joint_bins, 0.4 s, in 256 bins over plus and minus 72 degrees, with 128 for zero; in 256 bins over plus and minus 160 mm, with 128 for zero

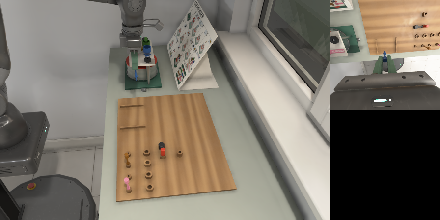R joints -19 28 78 -1 75 19, 542 90 245, -2 -2 -100, 0 -100 2, 13. Torso joints 458. Base. Camera 541 -761 773, 10 74 -66, 99 -12 0

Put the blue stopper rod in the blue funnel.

112 136 111 128 139 144 22 128 128 128 128
